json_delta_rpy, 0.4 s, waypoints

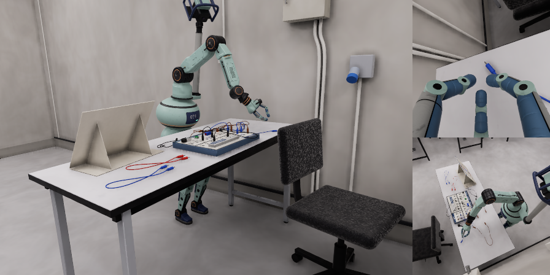R 607 84 845, 58 47 -66, -45 -49 -74, 19, tips 0 -17 147, 15 8 147, -15 9 147. Base. Camera 1503 -1619 1174, -62 75 -23, 78 63 -3

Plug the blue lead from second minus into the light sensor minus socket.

{"arm": {"position": {"x": 5.8, "y": 6.3, "z": -35.7}, "rotation": {"roll": 2.6, "pitch": 3.8, "yaw": -5.2}, "thumb": {"thumb_x": 0.0, "thumb_y": -0.1, "thumb_z": -0.4}, "index": {"index_x": -0.1, "index_y": 0.0, "index_z": -0.1}, "middle": {"middle_x": -0.5, "middle_y": -0.1, "middle_z": 0.0}}, "base": {"forward": -0.2, "left": 0.0, "turn_left": 0.0}}
